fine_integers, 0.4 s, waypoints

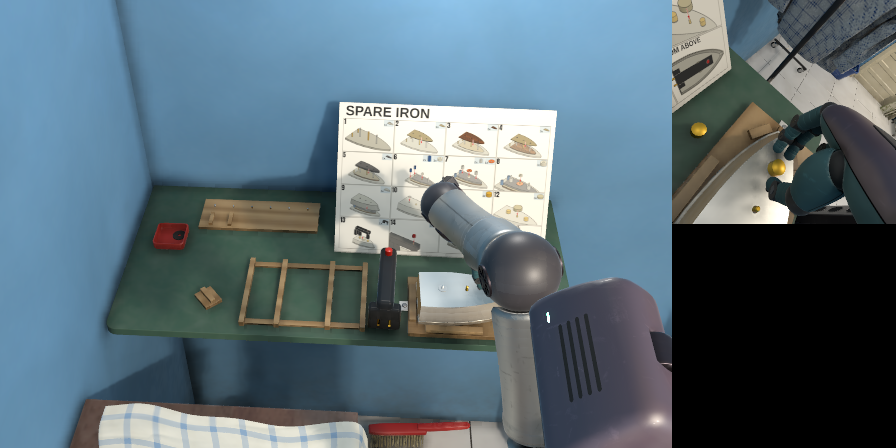R 391 -276 922, 0 1 -100, -62 -79 -1, 26, tips 14 26 124, 23 67 125, 6 67 125, -10 40 66, -21 39 59. Base. Camera -202 623 2014, 56 -48 -67, -66 -75 0
39101,-27590,92157,-29626,10216,0,2632,1445,2609,12376,2337,6736,12494,584,6746,12524,-1000,4032,6562,-2133,3885,5893,0,0,0

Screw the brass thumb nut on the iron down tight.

39139,-27454,92241,-31087,-4547,-104,2653,1448,2531,12386,2333,6728,12495,581,6752,12521,-1008,3997,6591,-2130,3868,5978,3,1,0
